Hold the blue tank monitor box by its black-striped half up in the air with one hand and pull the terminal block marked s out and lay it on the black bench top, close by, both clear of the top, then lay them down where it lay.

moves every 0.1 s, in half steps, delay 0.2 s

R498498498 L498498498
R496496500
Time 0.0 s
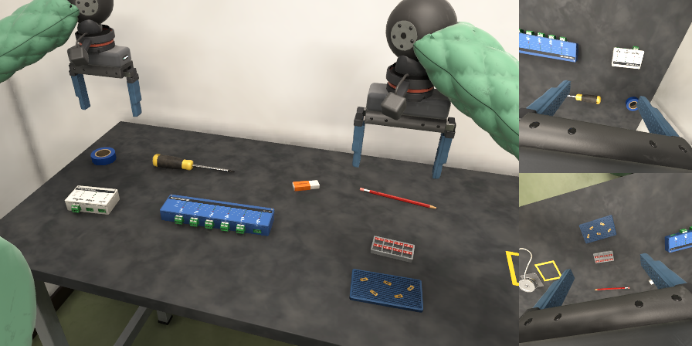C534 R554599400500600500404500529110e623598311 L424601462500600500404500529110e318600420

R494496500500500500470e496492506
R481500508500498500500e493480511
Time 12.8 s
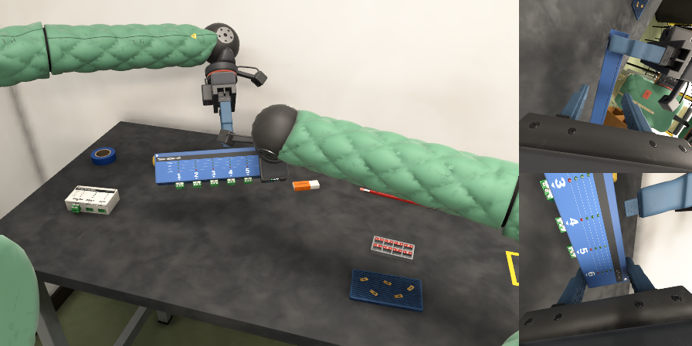C534 R503626448491571570491429570060e610589335 L484615453510571430509429430055e370564425

R496496498
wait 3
L499508488
L500520476
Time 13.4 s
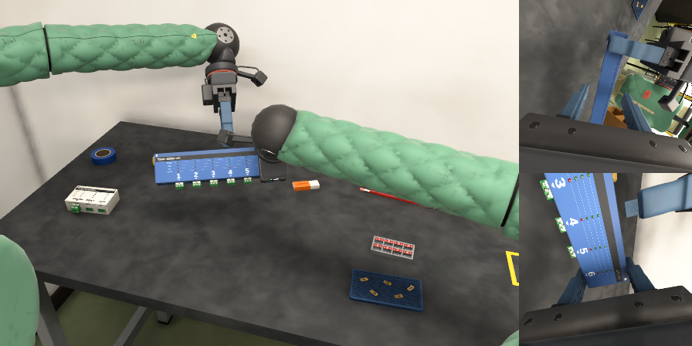C534 R503626448491571570491429570060e609589336 L484615453510571430509429430055e370564425

L501528468
L501530466
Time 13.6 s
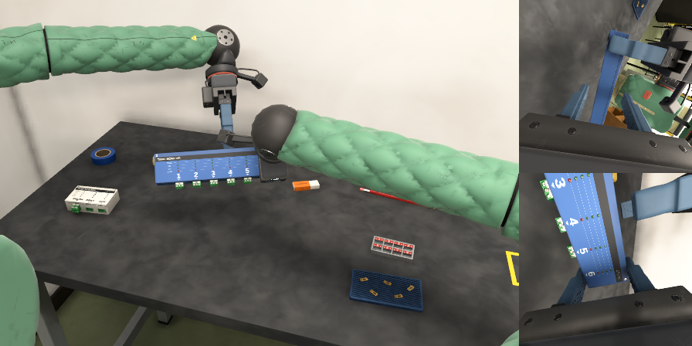C534 R503626448491571570491429570060e609589336 L485619449509571430509429430055e369565425

L500522474
L499510486500500500460
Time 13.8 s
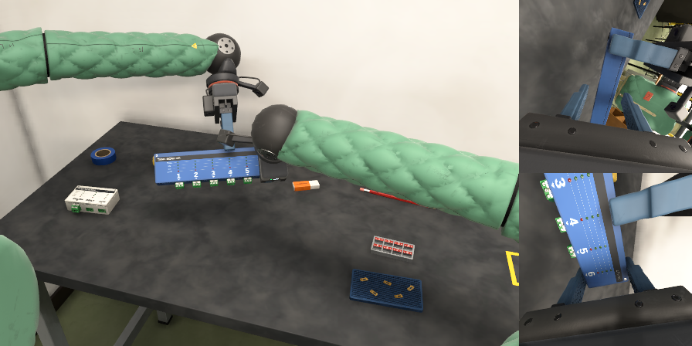C534 R503626448491571570491429570060e609589336 L485622446509571430509429430055e368566425

L498500494500500500460
L498498496500500500460
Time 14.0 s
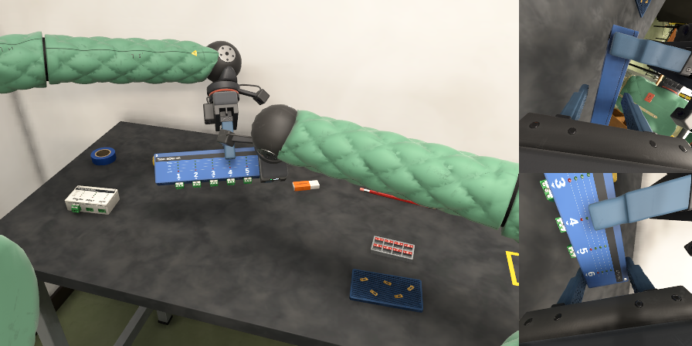C534 R503626448491571570491429570060e609589336 L485623445509571430509429430055e368566426

L496496498500500500460
L498496498500500500472
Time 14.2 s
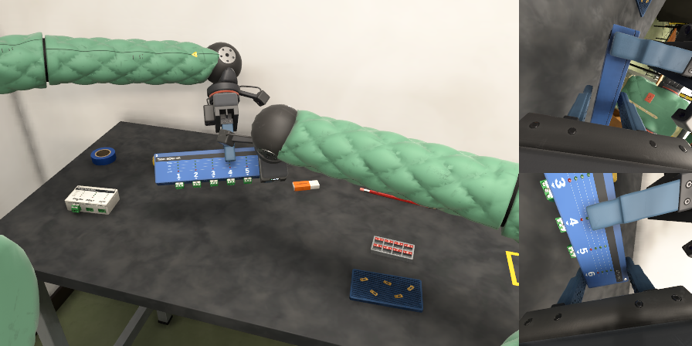C534 R503626448491571570491430570060e609589336 L485623445509571430509429430028e368566426

hold
R496496500500500500520
hold
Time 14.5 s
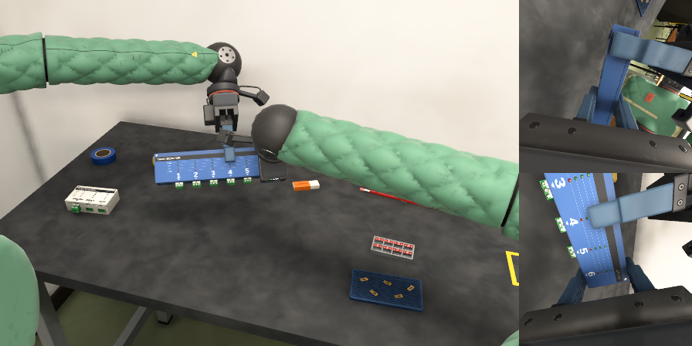C534 R503626448491571570491429570060e609589336 L485623445509571430510429430028e368566426

R496496498
hold
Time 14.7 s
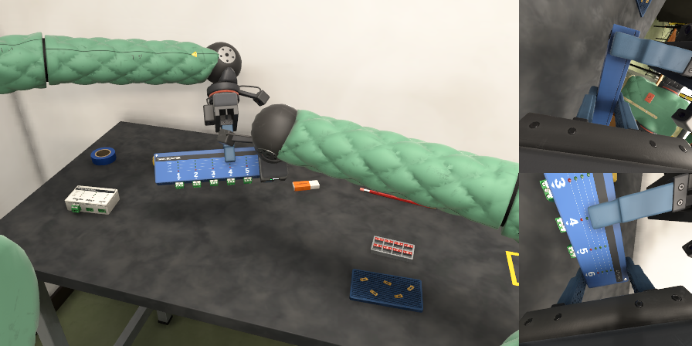C534 R503626449491571570491430570060e609589336 L485623445509571430509429430028e368566426

R498498498
hold
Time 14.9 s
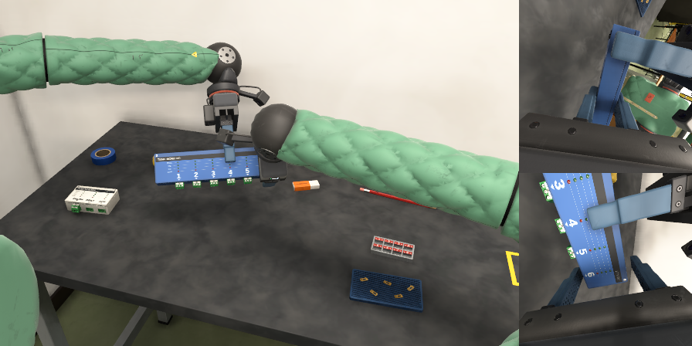C534 R503626449491571570491430570080e609589336 L485623445509571430509429430028e368566426

R498496498
R499490492
R501482482
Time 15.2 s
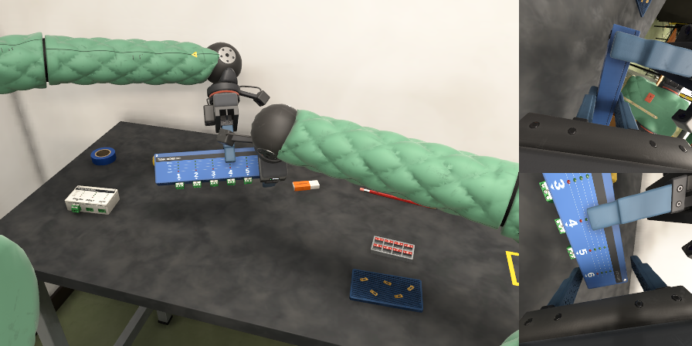C534 R503626449491571570491430570080e609589336 L485623445509571430509429430028e368566426

R500470470502498498500
R499462462502494494500
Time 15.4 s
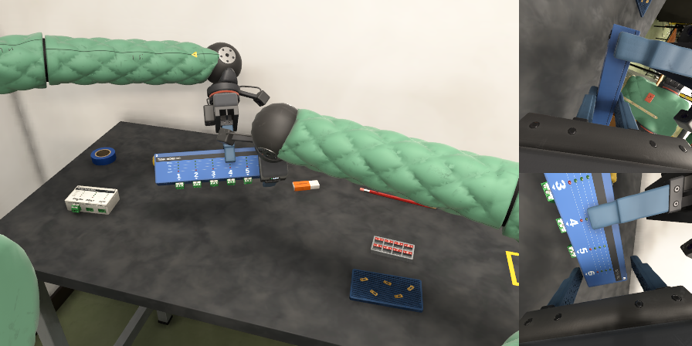C534 R503624447491571570491430570080e610588334 L485624445509571430509429430028e368566426

R493470464502480480500
R484488473503466466460e496480498
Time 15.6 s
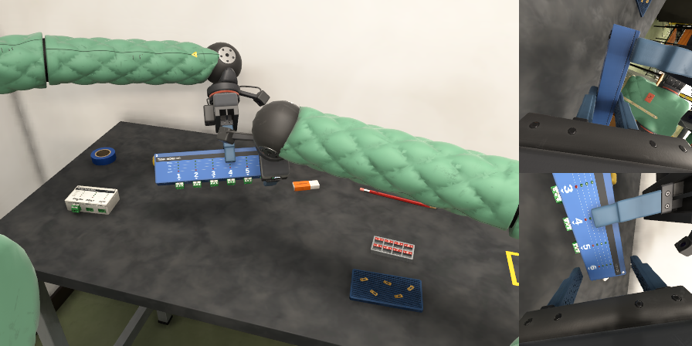C534 R503620443491571570488429570080e611587332 L485623445509571430509429430028e368566426

R474502478506452451460e489476507 L496498500
R466510479508444443460e487478513
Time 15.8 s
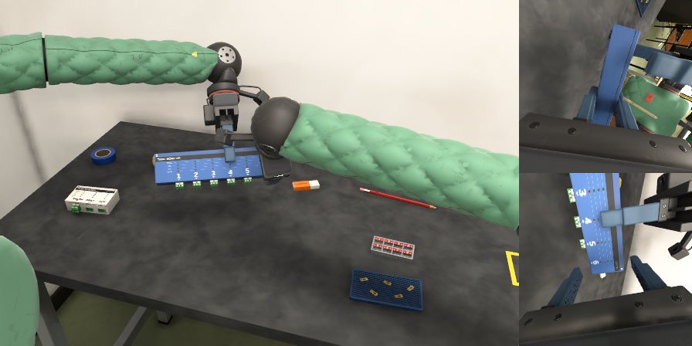C534 R502619440491571570471431566080e611584331 L485623445509571430509429430028e368566426

R460514475507438439500e483480517
R460516475507438439465e481476518
